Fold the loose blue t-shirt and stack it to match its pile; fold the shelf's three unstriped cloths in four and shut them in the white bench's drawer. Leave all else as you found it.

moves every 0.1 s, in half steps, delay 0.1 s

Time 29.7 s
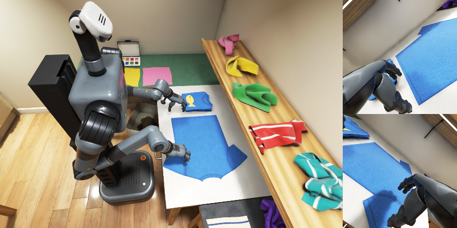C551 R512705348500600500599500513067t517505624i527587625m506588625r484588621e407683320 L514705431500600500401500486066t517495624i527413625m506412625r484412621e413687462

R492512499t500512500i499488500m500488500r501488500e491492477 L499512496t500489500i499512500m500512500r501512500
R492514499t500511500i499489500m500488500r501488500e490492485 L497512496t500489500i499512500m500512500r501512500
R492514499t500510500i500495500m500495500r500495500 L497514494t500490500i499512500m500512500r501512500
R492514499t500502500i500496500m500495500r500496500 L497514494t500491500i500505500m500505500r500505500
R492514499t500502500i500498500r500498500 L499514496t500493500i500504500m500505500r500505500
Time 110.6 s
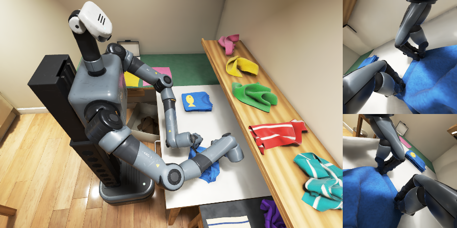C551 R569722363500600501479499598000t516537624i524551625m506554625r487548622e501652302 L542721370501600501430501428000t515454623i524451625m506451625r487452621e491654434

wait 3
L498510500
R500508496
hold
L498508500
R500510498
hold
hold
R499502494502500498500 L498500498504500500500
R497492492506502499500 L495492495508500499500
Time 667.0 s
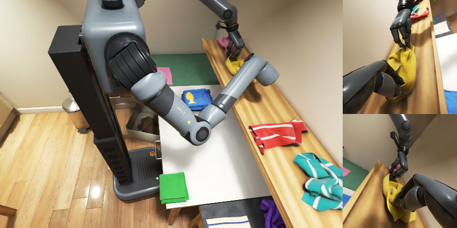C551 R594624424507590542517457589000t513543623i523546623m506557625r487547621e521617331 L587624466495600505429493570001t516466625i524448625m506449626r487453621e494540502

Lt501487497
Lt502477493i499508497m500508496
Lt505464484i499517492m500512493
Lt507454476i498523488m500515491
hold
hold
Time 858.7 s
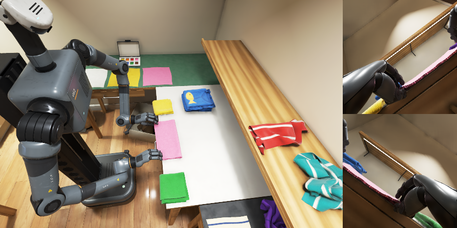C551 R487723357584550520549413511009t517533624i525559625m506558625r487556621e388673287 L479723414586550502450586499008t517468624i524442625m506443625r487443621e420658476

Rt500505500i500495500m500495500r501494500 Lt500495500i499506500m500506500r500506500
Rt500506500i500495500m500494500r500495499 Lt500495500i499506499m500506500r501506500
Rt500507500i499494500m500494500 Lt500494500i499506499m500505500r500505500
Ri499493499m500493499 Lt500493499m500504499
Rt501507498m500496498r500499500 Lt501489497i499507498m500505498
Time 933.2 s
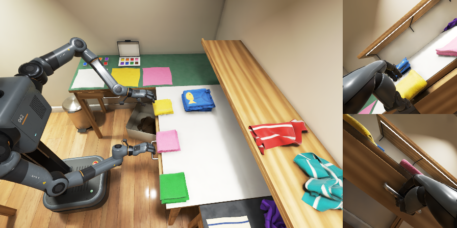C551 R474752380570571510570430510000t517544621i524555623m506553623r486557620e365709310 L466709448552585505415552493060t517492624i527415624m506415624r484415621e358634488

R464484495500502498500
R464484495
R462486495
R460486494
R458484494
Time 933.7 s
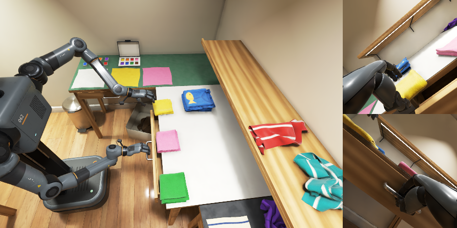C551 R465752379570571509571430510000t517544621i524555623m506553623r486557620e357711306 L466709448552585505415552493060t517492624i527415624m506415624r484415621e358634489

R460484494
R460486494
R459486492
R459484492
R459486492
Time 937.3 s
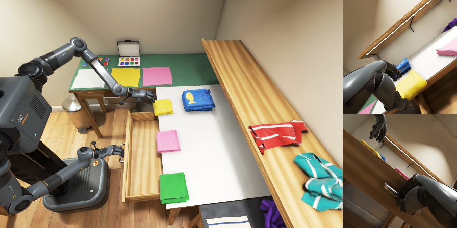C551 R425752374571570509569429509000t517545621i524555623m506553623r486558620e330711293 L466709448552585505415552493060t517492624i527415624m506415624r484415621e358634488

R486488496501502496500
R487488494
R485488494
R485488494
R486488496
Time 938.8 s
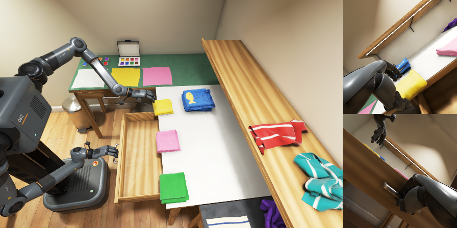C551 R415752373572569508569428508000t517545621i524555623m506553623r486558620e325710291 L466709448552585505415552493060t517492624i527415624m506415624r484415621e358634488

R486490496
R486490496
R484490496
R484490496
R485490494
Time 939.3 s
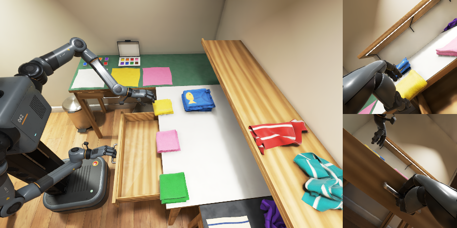C551 R412752372572569508569428508000t517545621i524555623m506553623r486558620e324709290 L466709448552585505415552493060t517492624i527415624m506415624r484415621e358634488

R487490494
R486490496
R486490496
R484490496
R484490496
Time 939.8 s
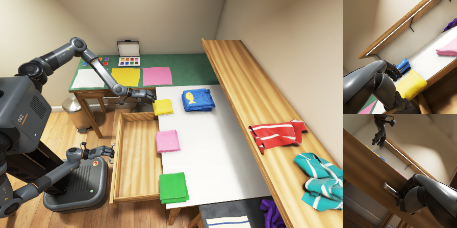C551 R409752372572569508569428508000t517545621i524555623m506553623r486558620e322709289 L466709448552585505415552493060t517492624i527415624m506415624r484415621e358634488

R486490496
R487490494
R485490494
R484490496
R486490496
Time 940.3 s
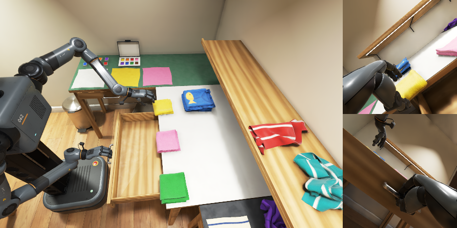C551 R406752372572569508569428508000t517545621i524555623m506553623r486558620e321708288 L466709448552585505415552493060t517492624i527415624m506415624r484415621e358634488

R486490496
R486490496
R484490496
R485490494
R485490494
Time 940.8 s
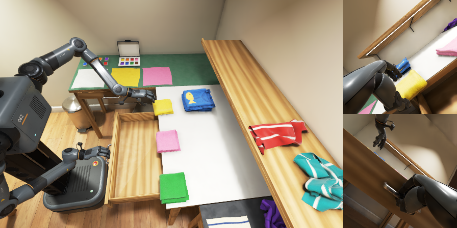C551 R403752371572569508569428508000t517545621i524555623m506553623r486558620e319707287 L466709448552585505415552493060t517492624i527415624m506415624r484415621e358634488

R486490496
R486490496
R486490496
R484490496
R484492496
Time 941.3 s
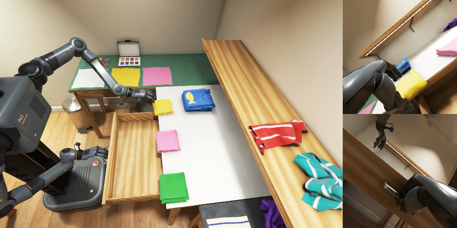C551 R400752371572569508569428508000t517545621i524555623m506553623r486558620e318707287 L466709448552585505415552493060t517492624i527415624m506415624r484415621e358634488

R484492496
R487490494
R487490494
R486492496
R486492496
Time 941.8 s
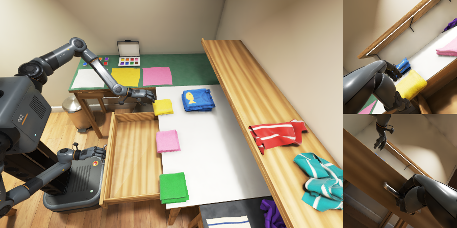C551 R397752371572569508569428508000t517545621i524555623m506553623r486558620e316706286 L466709448552585505415552493060t517492624i527415624m506415624r484415621e358634488

R484490496
R484490496
R486492496
R487492494
R485492494
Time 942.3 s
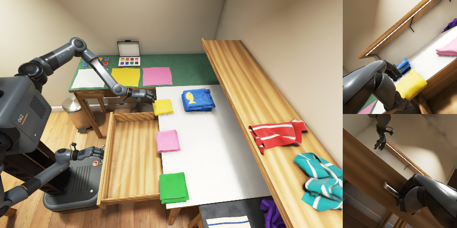C551 R394752370572569508569428508000t517545621i524555623m506553623r486558620e315705285 L466709448552585505415552493060t517492624i527415624m506415624r484415621e358634488

R484492496
hold
hold
hold
R498500500500500500500
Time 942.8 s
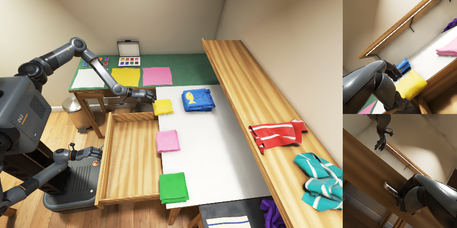C551 R392752370572569508569428508000t517546620i524555623m506553623r486558620e314705285 L466709448552585505415552493060t517492624i527415624m506415624r484415621e358634488

hold
Ri499482492m500493497
hold
R500500500
hold
R498498500r500497499
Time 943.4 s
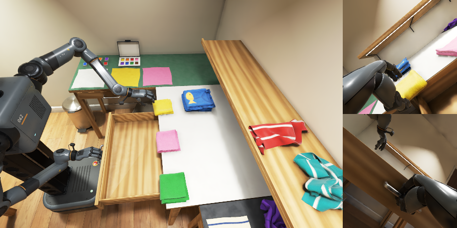C551 R392753370572569508569428508000t516547620i524555623m506552623r487556620e315705285 L466709448552585505415553493060t517492624i527415624m506415624r484415621e358634488

Rt505525485
R500500500m500494497
Ri499483492
Rt505524485m500495497
Ri499484492
R498498500t503518488i499488494m500496498
R496492497t500505496i500497499m500499500r500499500
R495484495500502498500t499496499i500504501m500502501r500501500
Rt498496499i500505502m500503501r500502500
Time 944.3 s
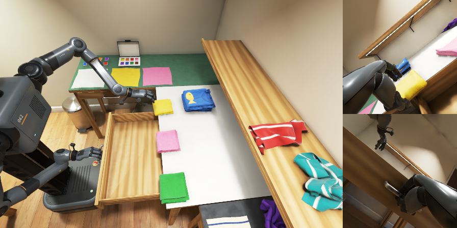C551 R392753370572569508569428508000t516546619i524555623m506553623r487556620e314705285 L466709448552585505415552493060t517492624i527415624m506415624r484415621e358634488

Rt499497499i500506501m500504501r500502500
R496494499m500504500r500502500
Rt501497500i500505500m500506500r500504500
Rt501488503i501510501m500512501r499506499
Rt502484503m500511501r499513500
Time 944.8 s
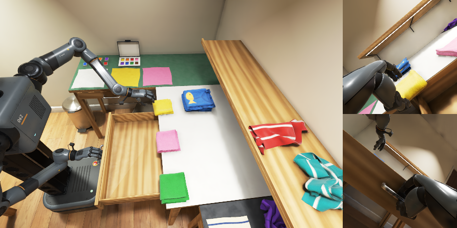C551 R392751370572569507568427507007t515538620i525563624m506559623r486561620e314705285 L466709448552585505415553493060t517492624i527415624m506415624r484415621e358634488

Rt502486503i500505500m500508501r499508500
Rt501494502r500504501
Rt500499501
hold
Rt500501500
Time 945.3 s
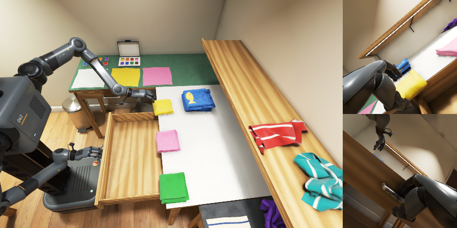C551 R392751370572569507568427507029t517524624i526569625m506569625r485570621e314705285 L466709448552585505415553493060t517492624i527415624m506415624r484415621e358634488

R500498500
R498496500
R498496500
R498496500
R498496500
R498494500
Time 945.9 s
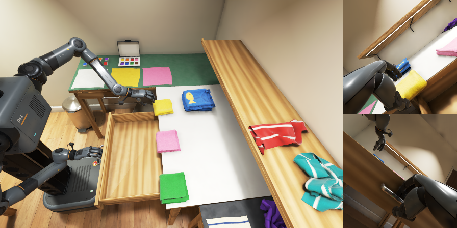C551 R391750370572569507568427507028t517524624i526569625m506569625r485570621e313704285 L466709448552585505415553493060t517492624i527415624m506415624r484415621e358634488

R496492497
R492488497
R488482496
R486478496
R487478494
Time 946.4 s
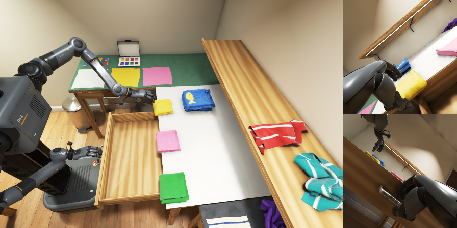C551 R389747369572569507568427507028t517524624i526569625m506569625r485570621e311703283 L466709448552585505415553493060t517492624i527415624m506415624r484415621e358634488

R492486497
hold
R500500500
hold
R498498500t500498500i500502500m500502500r500502500 Lt500498500i500503500m500502500r500502500
R499484496500498500500t500492500i501508500m500508500r499508500 Lt500495500i499506500m500505500r500505500
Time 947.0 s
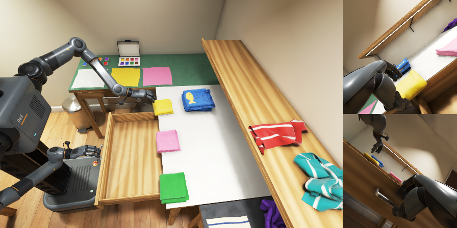C551 R388744368572569507568427507029t517524624i526570625m506570625r485570621e310702282 L466709448552585505415553493059t517492624i527416624m506416625r484415621e358634488

R499470490500496502500m500508500 L500500500500500498500t500495500
R500462486499496504500 L500502500501500496500t500495500i500505500m500505500r500505500
R498458484501496504500 Lt500501500i500500501m500501500
R501456482502496502500 L500502500501498496500t500492499i500505500m500502499
R503456480500496502500 L502502498t500499500i500501500m500501500r500501500
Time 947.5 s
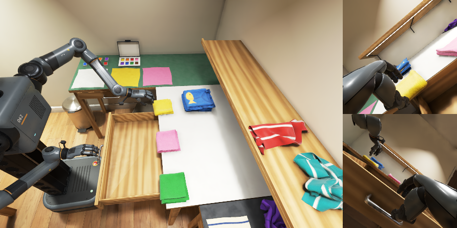C551 R388734365570571511570429510044t517516623i526577625m506578625r485577621e309697275 L466709448555584506417555493048t517486623i526421625m506421624r485421621e358635489

R503460478500496502500 L502504498499500496500t500493500i500504500m500503500
R507464477500496502500 L500502500499500496500t500501500i500499500m500501500
R516466474 L500504500501500496500
R526468473500498500500 L500502500501500494500t500502500m500499500
R538470471 L500504500501500494500
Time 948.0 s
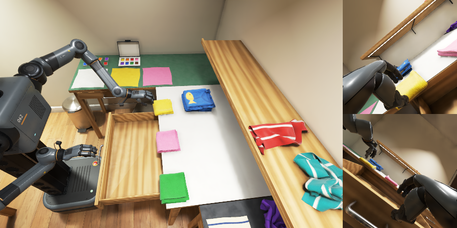C551 R391724358568572512571431512044t517516623i526577625m506578625r485577621e309691267 L466710448558581506419558493044t517484623i526423625m506423624r485422621e358637488

R549470471500498498500 L502504500501498496500
R559472468 L502504500501498496500
R567474467500498500500 L500504500501500494500
R572476466 L500504500501500494500
R570480465 L502504500501500494500
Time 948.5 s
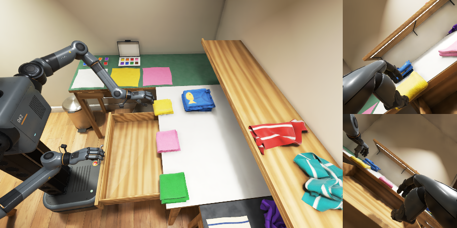C551 R408717349568572514571431514044t517516623i526577625m506578625r485578621e316688261 L467711448562578507422562492045t517484623i526423625m506422624r485422621e358639488

R566484463500500498500 L502504500501500494500
R564488463 L500504500501500494500
R562490460500500498500 L500504500499498494500
R559494458501502496500 L500504500499498494500
R559494456e529486484 L500504500501500496500
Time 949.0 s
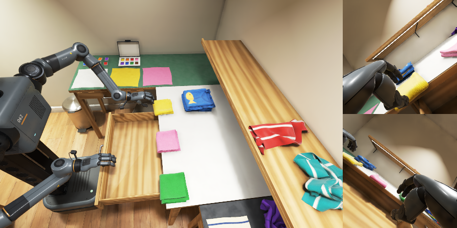C551 R426714339569571514570429513044t517516623i526577625m506578625r485577621e324685257 L467712448566575507426567492045t517484623i526423625m506422624r485422621e359642488

R559494454499502496500e531484484 L502504500501500496500
R559494454 L502504500501500494500
R559496456501502496500 L500504500501498494500
R559496458 L500506500501498494500
R558498460501502496500 L500504500501500494500
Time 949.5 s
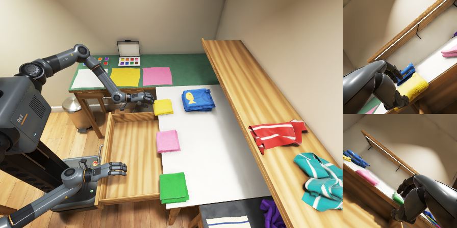C551 R443712327571569514568427513044t517516623i526577625m506578625r485578621e331682254 L468713448570571509429570492045t517484623i526423625m506422624r485422621e360644487

R560498464e531500498 L500504500501500494500
R559498466500502498500e532502501 L502504500501500494500
R559498470501502496500e532506505 L502504500501500494500
R556502476501502496500e531510508 L500504500
R556502478501502496500e531514512 L500504500501498496500
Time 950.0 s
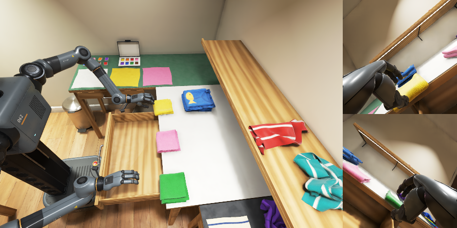C551 R460712318574566513565425511044t517516623i526577625m506578625r485578621e340684255 L468714448573568509433574492045t517484623i526423625m506422624r485422621e361646487

R553502479501502496500e533514513 L502504502501498494500
R553504483501502496500e532514515
R553506485501502496500e534514517 L500502500499500496500
R551506485501502496500e534510515 L500502498499500494500
R546508486 L500504500
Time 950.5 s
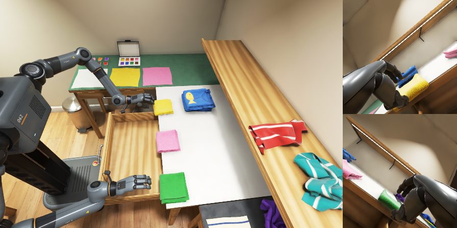C551 R475713313576563512563423509044t517516623i526577625m506578625r485578621e349687259 L468715448576564510437577491045t517484623i526423625m506422624r485422621e361649486

R544508490500502498500 L502502500500500498500
R542506492501502496500 L500502500501500496500
R537506493 L500502500
R533506495500502498500 L500502500500498498500
R519504495
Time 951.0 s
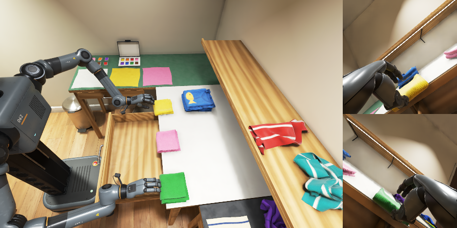C551 R486715311578561511561421508044t517516623i526577625m506578625r485578621e358689263 L469715449578562510439579491045t517484623i526423625m506422624r485422621e362650485

hold
R500498500
hold
hold
R504502501
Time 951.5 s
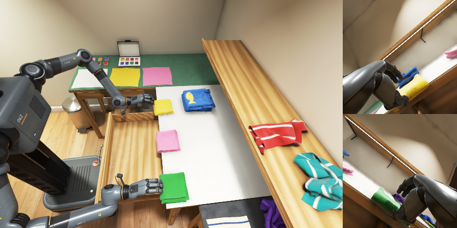C551 R487715311578561511561421508044t517516623i526577625m506578625r485578621e358689264 L468715449578562510439579491045t517484623i526423625m506422624r485422621e362650485

R506506501 L500500500
R510510501
R512512502
R512512504
R512514502
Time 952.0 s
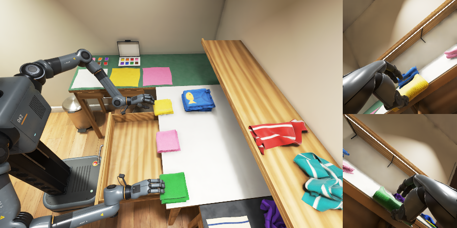C551 R490718312578561511561421508044t517516623i526577625m506578625r485578621e361689265 L469715449578562510439579491045t517484623i526423625m506422624r485422621e362650485

R514516502500500502500
R514516502
R512516502
R512516502
R510516501
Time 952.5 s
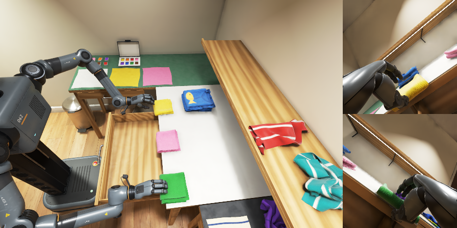C551 R494723312578562511561421508044t517516623i526577625m506578625r485578621e366689267 L469715449578562510439579491045t517484623i526423625m506422624r485422621e362650485

R506516501
R504512501
R500512500
R500508500
hold
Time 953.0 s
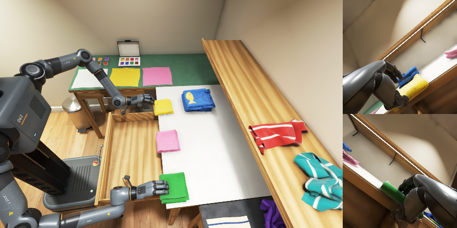C551 R495726312578562511561421508044t517516623i526577625m506578625r485578621e368689268 L469715449578562510439579491045t517484623i526423625m506422624r485422621e362650485

hold
R500498500t500503500i500498500m500498500r500498500
R502496500t500506500i500495500m500495500r500495500
R502496500m500495500
R502494500t500504500i500495500m500495500r500495500
R502494500t500504500i500495500m500495500r500495500
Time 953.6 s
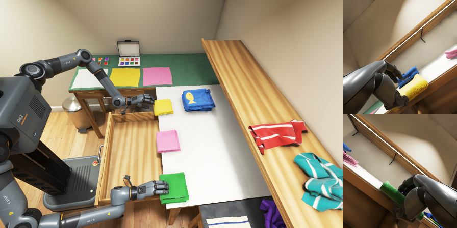C551 R495725312578562510561421508034t517522624i526573625m506573625r485573621e368689268 L469715449578562510439579491045t517484623i526423625m506422624r485422621e362650485

R502496500i499495500m500495500r500495500
R502496500t500504500i499494500m500494500r500495500
R500496500t500504500i499494500m500494500r500495500
R500494500t500504500i499494500m500494500r500495500
R502496500t500504500i499494500m500494500r500495500
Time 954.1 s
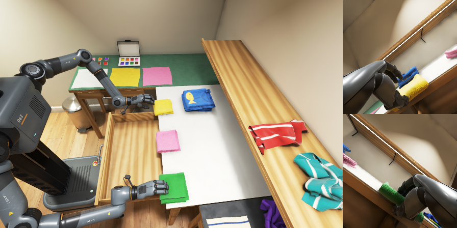C551 R495724312578562510561421508021t517527624i525565625m506565625r486565621e368688268 L469715449578562510439579491045t517484623i526423625m506422624r485422621e362650485

R502496500t500504500i499494500m500494500r500495500
R502496500t500505500i499493499m500494499r500495500
R502494500500500498500t500505500i499493499m500493499r500495500
Rt500505500i499493499m500493499r500494500
R500498500t500506500i499494500r500494500
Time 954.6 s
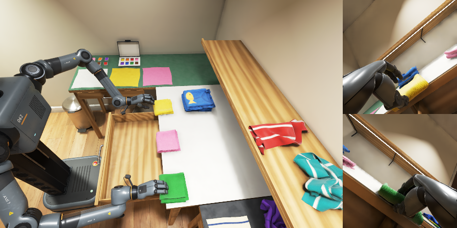C551 R496723312578561511561421508010t517531624i524558625m506558626r486558621e368688268 L469715449578562510439579491045t517484623i526423625m506422624r485422621e362650485

Rt500505499i499493499m500493499r501494500
Rt500502499i499492499m500492499r501494500
Rr501494499
Rt501514497i499492497m500495497r500495499
Rt503530490i499486493m500493495
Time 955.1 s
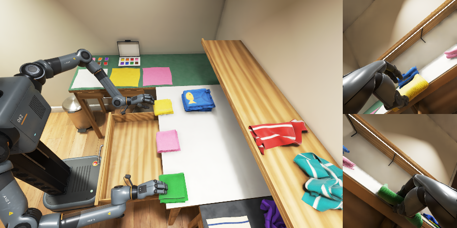C551 R496722312579561511560421508008t516528625i524553626m506554626r487550621e368688268 L468715449578562510439579491045t517484623i526423625m506422624r485422621e362650485

Rt505542482i498479489m500489493
Rt506542479i498476487m500486492
Rt506540480i498475488
hold
hold
R498494500t506540480
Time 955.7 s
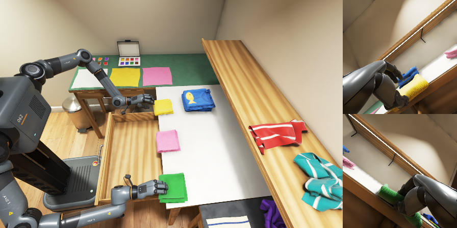C551 R496722312579561511561421508004t516534624i524555626m506556626r487550622e368688268 L468715449578562510439579491045t517484623i526423625m506422624r485422621e362650485

R498486500i498474488
R498480500m500484492
R496476497500500502500
R496474499i498474487
R496470499
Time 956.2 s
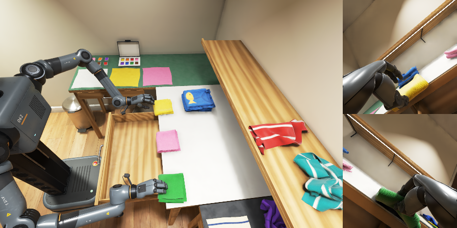C551 R495717312578562511562422508004t516535624i524554626m506556626r487549621e366689267 L469715449578562510439579491045t517484623i526423625m506422624r485422621e362650485

R498468500i498474487
R498466500498500502500
R498464500
R498462502500500502500
R498462502
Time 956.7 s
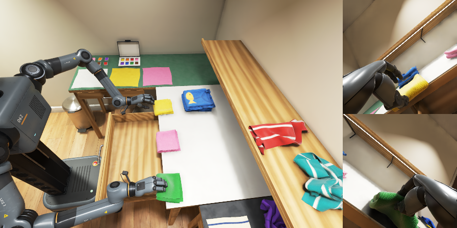C551 R495708312577563510563423509004t516534624i524554626m506556626r487548621e364689266 L469715449578562510439579491045t517484623i526423625m506422624r485422621e362650485

R498462502500500502500
R496462501
R495462503500500502500
R491464509
R484464514499500504500e508456473
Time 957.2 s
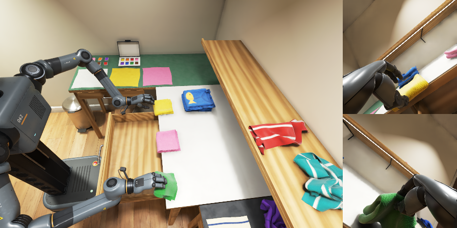C551 R493697313576565510564424509004t516534624i524554626m506556626r487548621e365682261 L469715449578562510439579491045t517484623i526423625m506422624r485422621e362650485

R479468519e506456473
R477470521497500504500e503466480
R475480523e498478486
R475488523500500502500
R475496523500500502500
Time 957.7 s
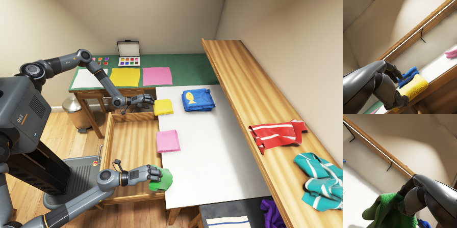C551 R487691319574567510566426509004t516534624i524554626m506556626r487548621e366674256 L468715449578562510439579491045t517484623i526423625m506422624r485422621e362650485

R475500521500500502500
R475502521500500502500
R477502523
R477504523500498502500
R477506521
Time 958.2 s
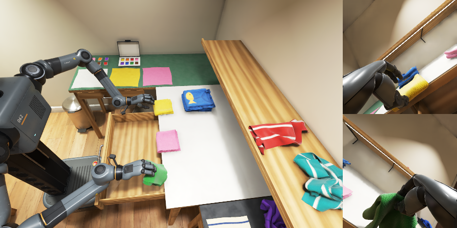C551 R480692325572568510568427510004t516534624i524554626m506556626r487548621e364674255 L469715449578562510439579491045t517484623i526423625m506422624r485422621e362650485

R477506519500500502500e498498500
R477508519
R479510519500500502500
R481512518
R482510516500500502500
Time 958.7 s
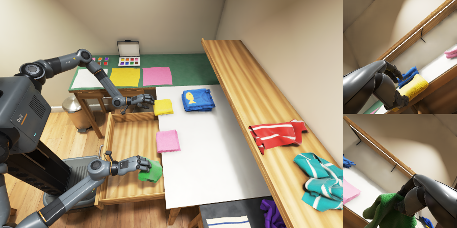C551 R474694330571569510569428510004t516534624i524554626m506556626r487548621e363675256 L469715449578562510439579491045t517484623i526423625m506422624r485422621e362650485

R484512514
R491508509
hold
hold
hold
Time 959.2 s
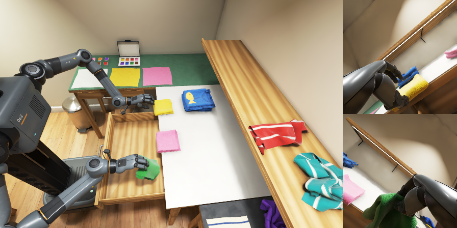C551 R471696332571570509569428510004t516534624i524554626m506556626r487548621e363677256 L469715449578562510439579491045t517484623i526423625m506422624r485422621e362650485

hold
hold
hold
hold
hold
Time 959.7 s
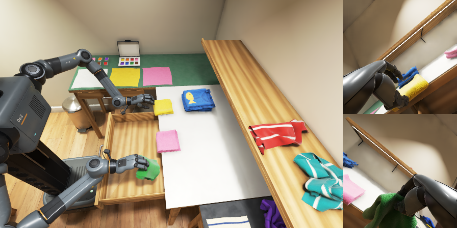C551 R472696332571570509569428510004t516534624i524554626m506556626r487548621e363677256 L469715449578562510439579491045t517484623i526423625m506422624r485422621e362650485

hold
hold
hold
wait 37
R498508500
R498516500
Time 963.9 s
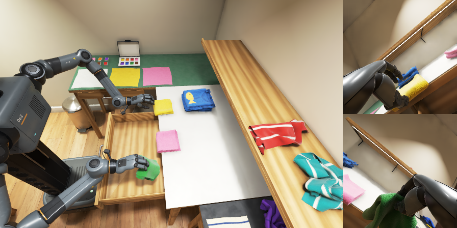C551 R471697332571570509569428510004t516534624i524554626m506556626r487548621e362677256 L469715449578562510439579491045t517484623i526423625m506422624r485422621e362650485

R500520500
R500522500
R500524500500500498500e497508504
R502526500
R502526500
